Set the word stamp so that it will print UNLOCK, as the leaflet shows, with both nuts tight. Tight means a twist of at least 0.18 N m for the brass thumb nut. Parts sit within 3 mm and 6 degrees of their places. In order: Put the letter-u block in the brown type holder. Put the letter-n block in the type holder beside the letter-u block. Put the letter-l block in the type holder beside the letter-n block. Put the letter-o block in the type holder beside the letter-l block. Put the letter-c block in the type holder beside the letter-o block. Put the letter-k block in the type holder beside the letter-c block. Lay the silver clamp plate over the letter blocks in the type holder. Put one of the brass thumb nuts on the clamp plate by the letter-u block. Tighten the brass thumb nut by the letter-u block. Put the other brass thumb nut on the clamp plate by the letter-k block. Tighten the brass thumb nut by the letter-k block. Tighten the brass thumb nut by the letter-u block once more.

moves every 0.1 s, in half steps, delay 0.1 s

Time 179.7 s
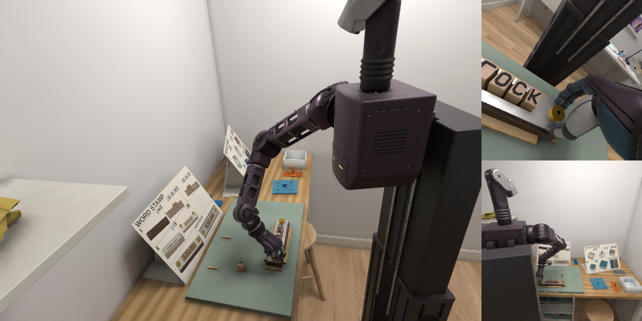C527 R508692434500600500590500456026t512520604i520558605m506558606r492534555l482533550e512603481

R501498499500504500500t500504500i500494500m500494500
R501500499500508500500t500499500i500494500m500499500
R500500500500520500500t500501500i499499500m500498499
R500500500501538501500t501510497i499496498m499494497r500500499l501500499
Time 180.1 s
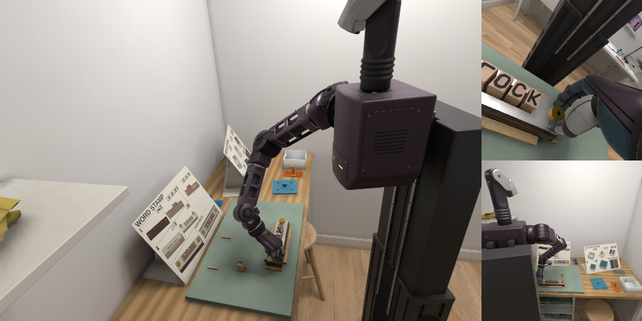C527 R509692434500600500588500452021t512521605i521553606m506555606r492534555l482532550e514603482

R499500499501568501500t502519494i498492496m499490495r500500497l501500498
R500500497500596500500t502521493i498490496m499489495e550494558
R500500497499612501500t502516496i499493498m500491497l501500498
R500500497500614503500t502517495i499492498m500490497r500500498l501500498
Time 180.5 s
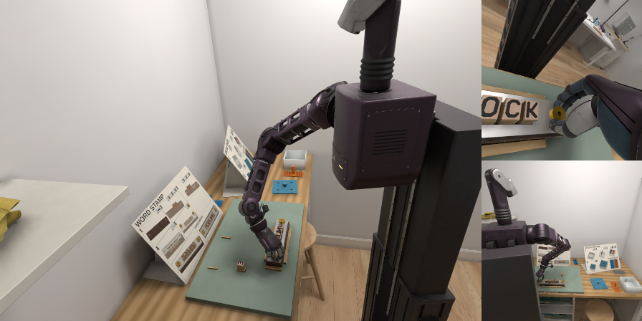C527 R509692435500600501551500414017t512524604i520552605m505554605r492534553l482532548e523602492

R501500499501594501500t502519493i498491497m500489495r500500498e532484538
R501500499500574500500t502521492i498489496m499487494r500500498l500500498e527492527
R502500496497562500500r500500498l500500498e553514522
R502498493497562500500r500500498
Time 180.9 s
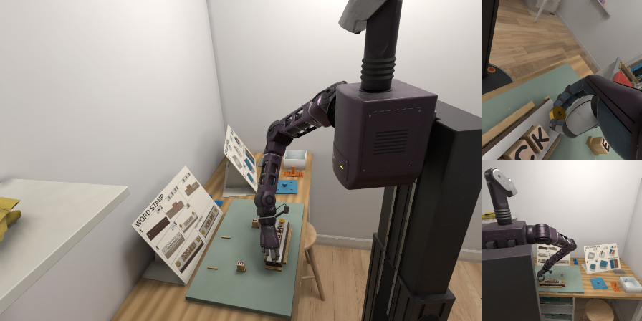C527 R509692434500600501491501400017t512524604i520552605m505554605r492534551l483533546e531602499

R503498494500570500500t502518494i498493498m500490496r500500498l500501498
R500500497501578501500r500501498e620556499
R500500497501584501500t503520493i498492497m500489495
R499500496500596503500t503522492i499490496m499487494l500501499e632566455
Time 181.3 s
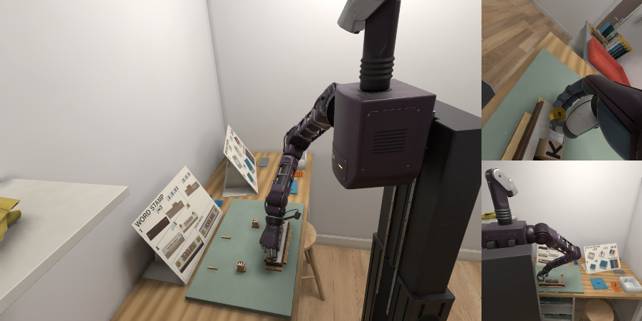C527 R509692434501600500444500417017t511524604i520552605m506554605r492534548l482533544e554612498

R499500496501608501500m499488495r500501499
R497498497501614501500t504522492i499491497
R499500499501616501500l500501499
R500500500501618501500
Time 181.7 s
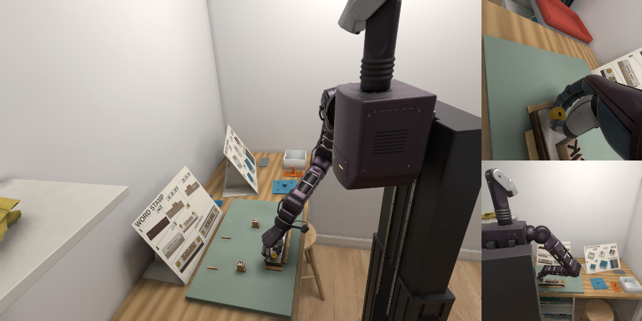C527 R508692434500600499403500477017t512524604i520552605m505554605r492535547l482534543e580626478

R501500499503618500500e560542340
R501500499501618499500e520530352
R499500496501604499500
R499500496501564499500
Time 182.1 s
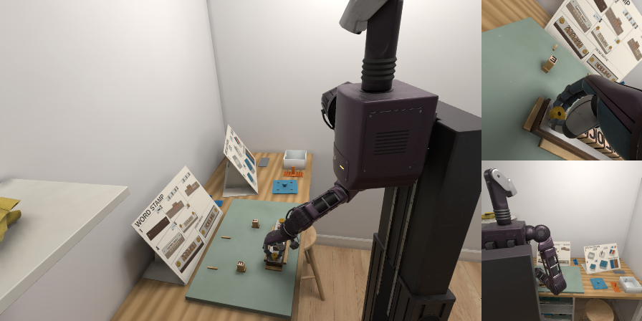C527 R508692434500600499417500556017t513524604i520552605m505554605r492536547l482535543e587633449

Rt501519493i498492497m499489495r499501499
Rt502520493
Rt501515496i498494498m500491496
Rt501513496i499494498
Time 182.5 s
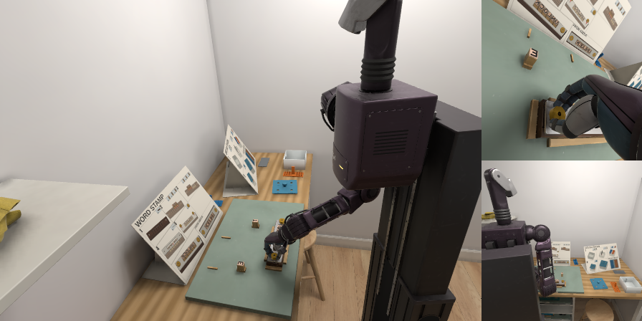C527 R508692434500600500428500570017t512524604i520552605m505554605r491536547l482535542e587633444

Rt500506499i500497500m500496499
R500498497500498500500t500500499i501500500m499500500
R499496496500492500500t500498500i500502500m499503500
R499492496500484500500t500496500i500504500m500504500
R499488499500454500500t500495500i500507499m500506499r500498502l500500501e504494570
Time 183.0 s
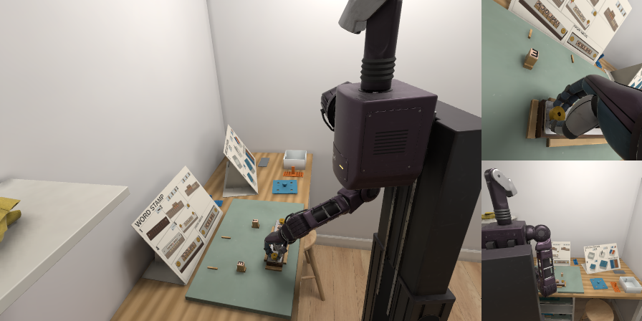C527 R508692434500600500426500567021t512521604i520554605m504556606r491536547l482535542e587633446

R500486500500418500500t500497500i500506500r500499503l500498504e496484623
R500490500500392500500m500502500r500498506l500499503e477470656
R500494500500386500500m501500500r500499503l501498505e451456660
R499498499499384499500r501498503
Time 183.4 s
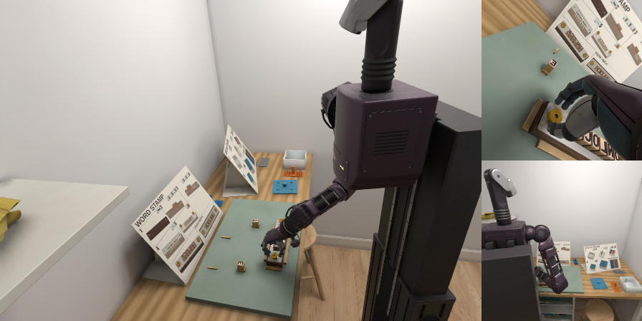C527 R508689434500600501401500515030t512518604i520560605m505561605r491534551l481534546e583628473

R499500496499384499500r501499503l500500503
R500500497499386499500l500500501
R501500501499392499500l500500502
R500500506499398499500r499501502
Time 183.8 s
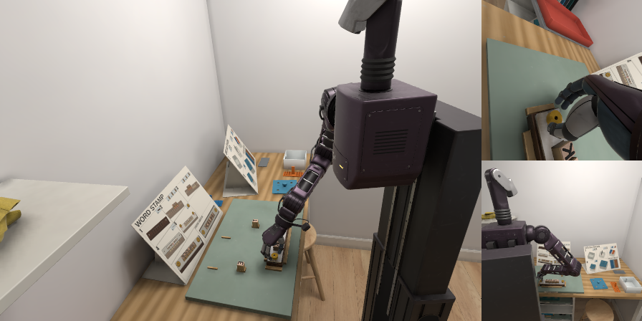C527 R509689433499600501420500439030t512518604i520560605m506560605r492533554l482533549e561615497

R500500506499404499500e368430536
R498498504500410497500e371434512
R499498501499416499500
R496498504501422499500e395452482
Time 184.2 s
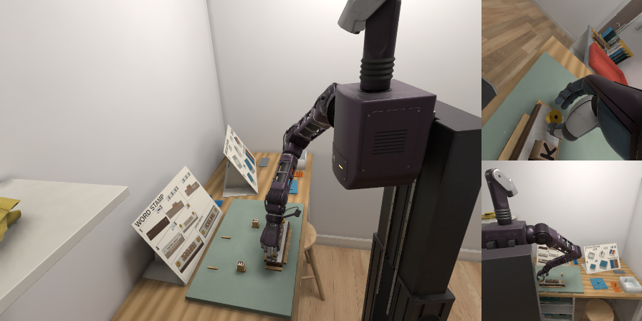C527 R509690434500600500475500403030t512518604i520560605m506560605r491534556l482533550e535602501

R496500504501422499500
R500502497500410497500
R502504496499396499500
R499508496499388499500e444516435
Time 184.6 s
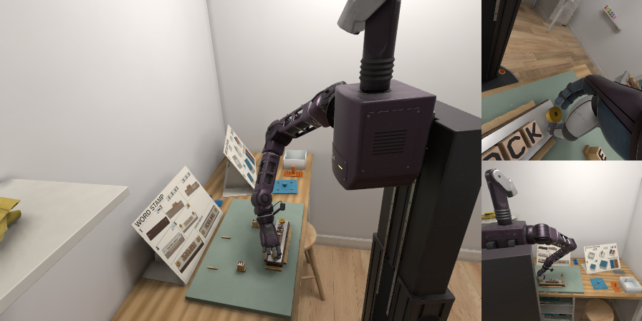C527 R509690435500600501534501406030t512518604i520560605m506560605r491534556l482533550e523601494

R497512497501392499500e441512429
R497508497501430499500e460508450
R499504499501470499500
hold
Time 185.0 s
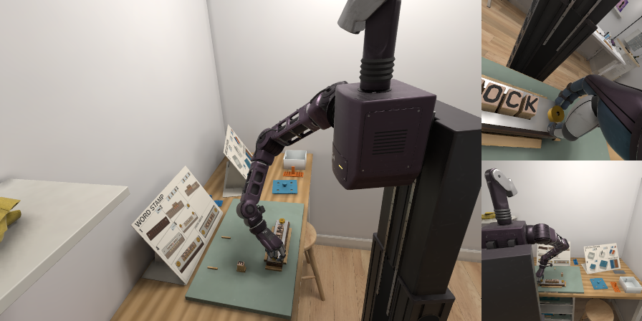C527 R509692434500600500581500442030t512518604i520560605m506560605r491534556l482533550e515603484

hold
hold
hold
Rt501504500i500496500m500495500
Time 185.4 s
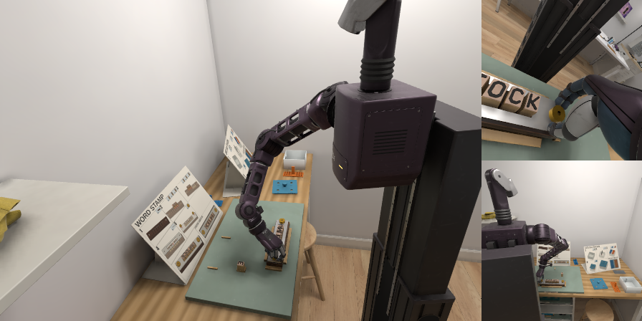C527 R509692434500600500582500442030t512518604i520560605m506560605r491534556l482533550e515603484

R501500499500502500500
R503500500500504500500i500495500
R503500500500508500500t500503500i500495500m500495500
R501498499500520500500m500495500
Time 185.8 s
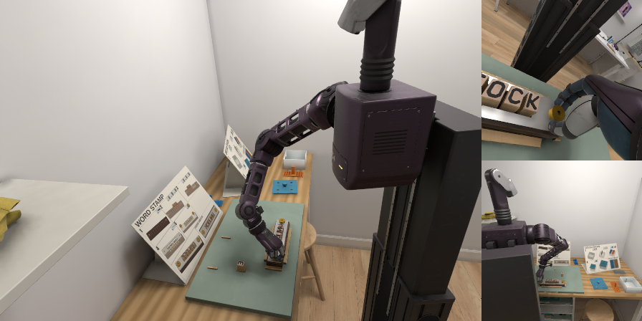C527 R509692435500600500581500441022t513521604i520556605m506556605r491534556l482533550e516603485

R500500497501536501500t500498500i500495500m499500500
R500500497501566501500t500504500i499498500m500498499
R501500499500592500500t501513497i498495498m499493497r500500498l501500498e547492552
R500500500499602501500t502521494i498491497m500490496
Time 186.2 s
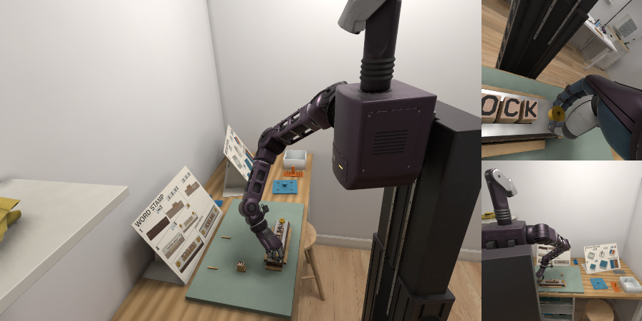C527 R509692434500600501556501417020t512521604i520553606m505555605r491534556l482533550e522603492

R500500500501600501500t503522492i498489496m499488495r500500497
R501500499501586501500l501500498
R502498496499574501500t503521493i498488496m499486495r500500498e551508527
R502498493497566500500m500486494r500500498l501500498
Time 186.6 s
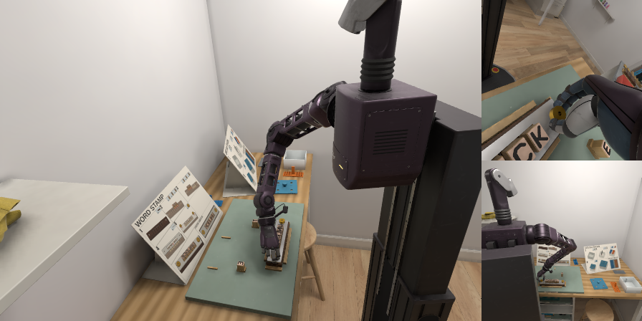C527 R509692434500600501493501400017t512524604i520552605m504554605r491534553l483533548e530601499

R503498494497568500500t502522492m500487495r500500498l500500498
R502500496501574501500
R500500497501580501500r500500498l500500498
R499498496501592501500e638566456
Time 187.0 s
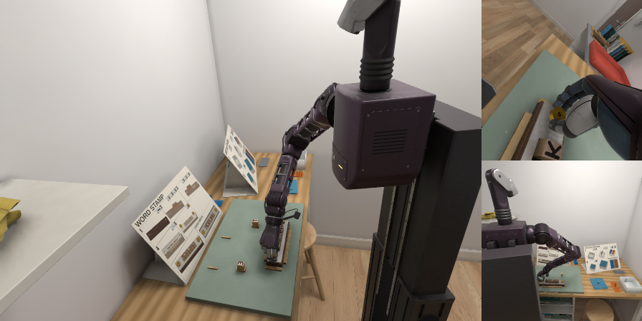C527 R509692434501600500446500416017t512523604i520551605m505553605r492534551l482533546e554613498

R499500496501602501500
R499500499503608503500i498491496r500501498l500501499
R500500500503610503500
R501500501503610500500
